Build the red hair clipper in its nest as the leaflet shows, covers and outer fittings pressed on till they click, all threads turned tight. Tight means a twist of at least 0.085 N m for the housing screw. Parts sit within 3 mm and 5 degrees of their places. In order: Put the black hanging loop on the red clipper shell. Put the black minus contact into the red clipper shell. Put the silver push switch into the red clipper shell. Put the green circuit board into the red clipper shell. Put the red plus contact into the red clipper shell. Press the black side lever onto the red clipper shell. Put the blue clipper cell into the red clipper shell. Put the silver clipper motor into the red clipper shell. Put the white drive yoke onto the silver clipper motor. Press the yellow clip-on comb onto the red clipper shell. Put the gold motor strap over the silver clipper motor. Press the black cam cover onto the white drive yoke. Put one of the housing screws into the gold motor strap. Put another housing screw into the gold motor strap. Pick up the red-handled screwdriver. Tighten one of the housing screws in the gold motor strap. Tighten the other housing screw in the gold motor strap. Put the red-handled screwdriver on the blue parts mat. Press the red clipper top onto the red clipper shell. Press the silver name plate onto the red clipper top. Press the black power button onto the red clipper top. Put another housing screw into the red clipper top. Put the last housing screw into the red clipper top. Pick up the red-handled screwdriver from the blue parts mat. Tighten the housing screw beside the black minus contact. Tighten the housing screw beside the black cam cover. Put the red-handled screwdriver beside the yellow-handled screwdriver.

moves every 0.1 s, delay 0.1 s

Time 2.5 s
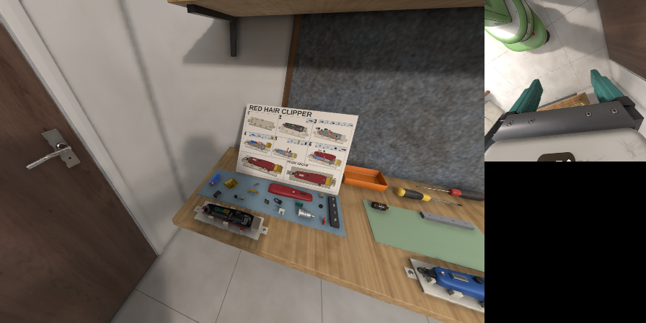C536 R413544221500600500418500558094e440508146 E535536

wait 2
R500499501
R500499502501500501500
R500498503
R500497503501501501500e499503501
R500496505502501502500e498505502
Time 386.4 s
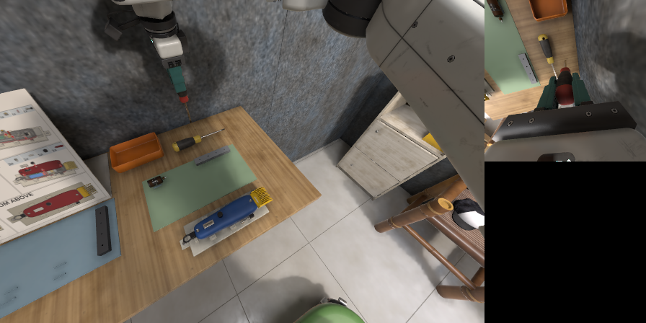C554 R455566361492599514452484586029e539507319 E472554

R500524499500500500500
R500518499
R500511500
R500505500
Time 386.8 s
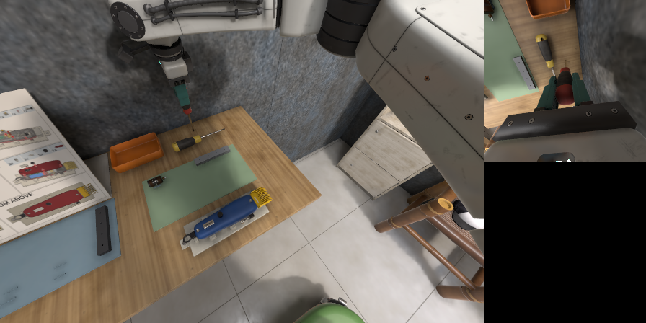C554 R455575361493599514452485587029e539513320 E472554

hold
hold
R505502503500500500507e504498500
R512503506e510497501
R520504511
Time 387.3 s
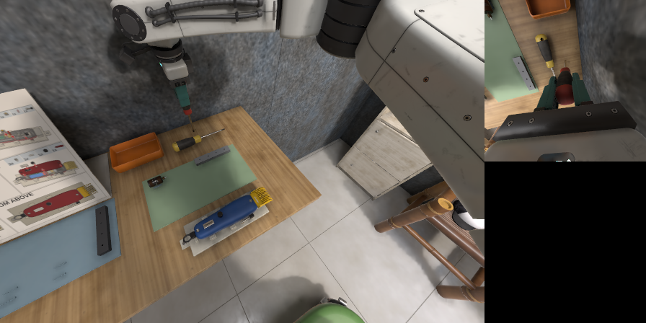C554 R456575361492599514452484586029e540513320 E472554

R526507514
R531511518
R535517520500501498507
R534524521500500498507e519510503
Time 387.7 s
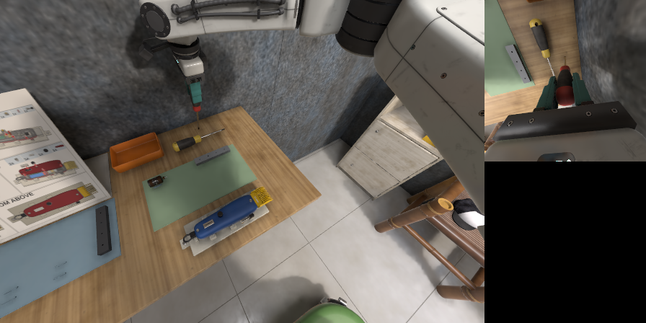C554 R467577368491599514453483586030e551515322 E472554

R531528520e516512503
R529530519499500499500e515516502
R527528519e514516501
R524530518e510517501
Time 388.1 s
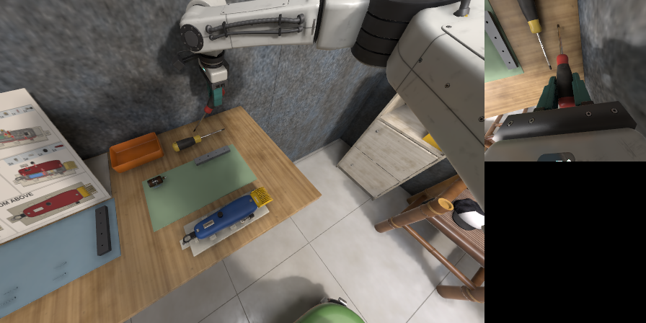C554 R479586376492599514452484587030e556519322 E472554

R520531517e505517501
R516533514
R512532512
R508529510
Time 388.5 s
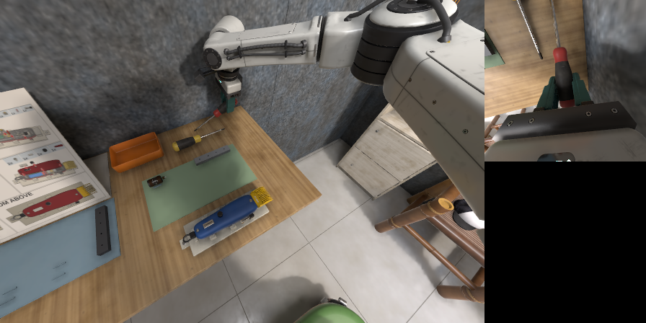C554 R488599383492599513453485587030e559526323 E472554

R505524508
R503517504
R502511503
R501507502
